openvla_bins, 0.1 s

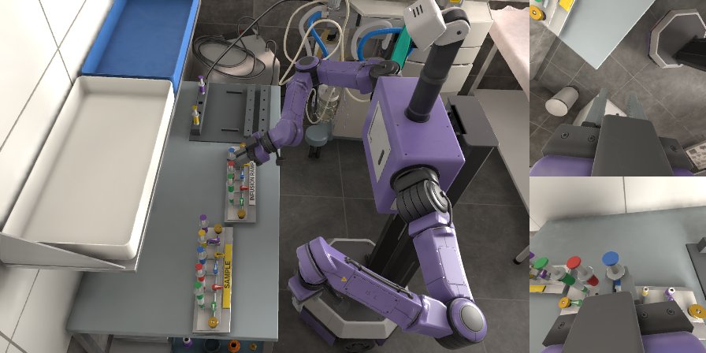R -107 -47 1380, -87 43 26, -19 -76 62, 15. L 100 303 1045, -4 63 78, 86 -38 35, 38. Camera 1159, 4 -63 -78

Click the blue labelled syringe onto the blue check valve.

128 129 129 128 128 128 0 128 128 128 128 128 128 103
